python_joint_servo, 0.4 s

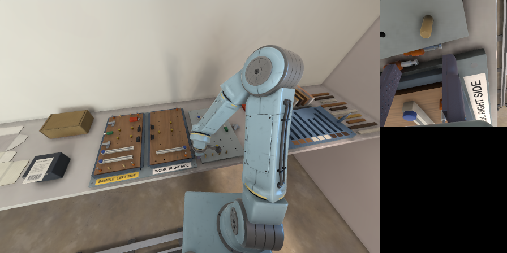R joints 2 33 35 140 -63 25 -21, 352 151 22, -1 0 -100, -99 -14 1, 47. Torso joints 487. Base. Head 2 49. Camera 18 187 655, 65 2 -76, 3 -100 0
arm.servo_j([0.036, 0.575, 0.619, 2.442, -1.097, 0.442, -0.368])
arm.gripper.move(0.047)
torso.move(0.487)
base.move(0.000, 0.000, 0.000)
head.move(0.026, 0.863)

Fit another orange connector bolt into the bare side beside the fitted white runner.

arm.servo_j([-0.004, 0.599, 0.573, 2.450, -1.195, 0.405, -0.247])
head.move(0.025, 0.862)
